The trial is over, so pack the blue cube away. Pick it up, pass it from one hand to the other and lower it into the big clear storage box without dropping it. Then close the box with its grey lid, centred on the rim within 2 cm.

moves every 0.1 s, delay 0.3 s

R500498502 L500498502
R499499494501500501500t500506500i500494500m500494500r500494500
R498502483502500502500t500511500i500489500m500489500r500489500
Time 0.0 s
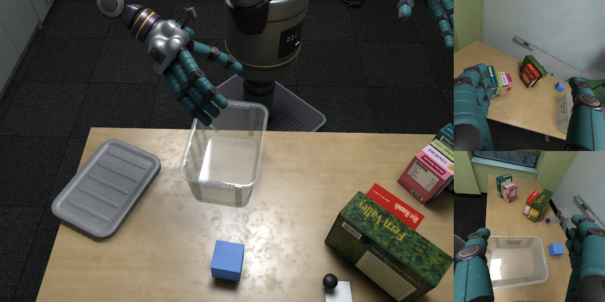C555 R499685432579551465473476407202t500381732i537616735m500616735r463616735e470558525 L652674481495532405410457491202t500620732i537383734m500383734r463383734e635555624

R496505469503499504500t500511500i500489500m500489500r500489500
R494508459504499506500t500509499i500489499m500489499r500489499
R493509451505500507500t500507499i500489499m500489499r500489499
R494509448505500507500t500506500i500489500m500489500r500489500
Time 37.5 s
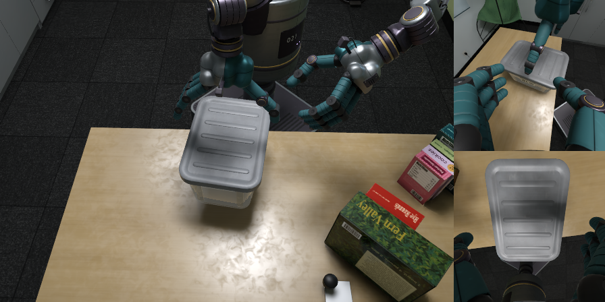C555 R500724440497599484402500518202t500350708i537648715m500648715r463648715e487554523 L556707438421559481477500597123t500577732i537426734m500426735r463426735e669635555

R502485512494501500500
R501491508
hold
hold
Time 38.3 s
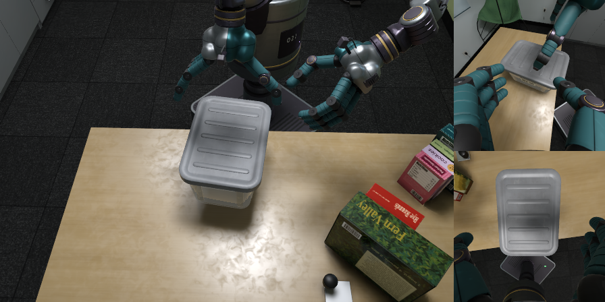C555 R501714446496596471402501519202t500350708i537648715m500648715r463648715e463555544 L556707438421559481477500597123t500577732i537426734m500426735r463426735e669635555

hold
R500498501
hold
hold
hold
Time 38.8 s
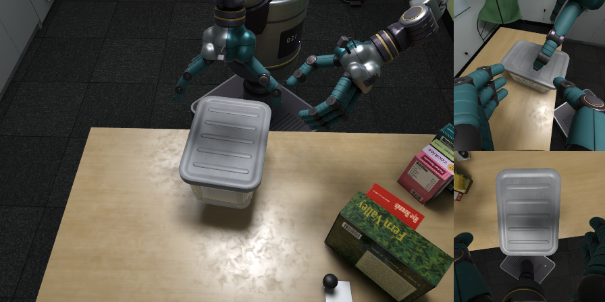C555 R501714447496596471402502519202t500350708i537648715m500648715r463648715e463555544 L556707438421559481477500597123t500577732i537426734m500426735r463426735e669635556

hold
hold
hold
hold
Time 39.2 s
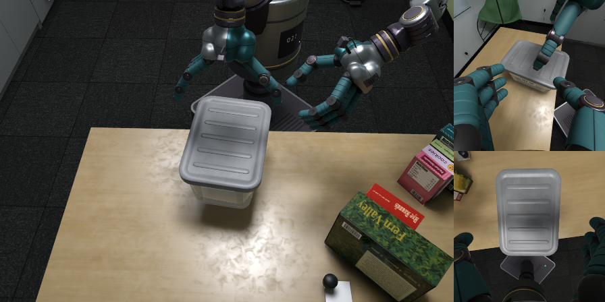C555 R501714446496596471402502518202t500350708i537648715m500648715r463648715e463555544 L557707438421559481477500597123t500577732i537426734m500426735r463426735e669635556

hold
hold
hold
hold
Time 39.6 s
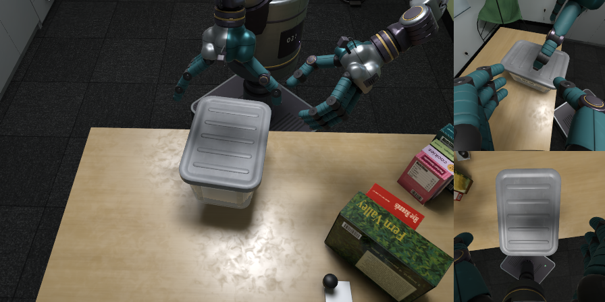C555 R501714446496596471402502518202t500350708i537648715m500648715r463648715e463555544 L557707438421559481477500597123t500577732i537426734m500426735r463426735e669635556

done
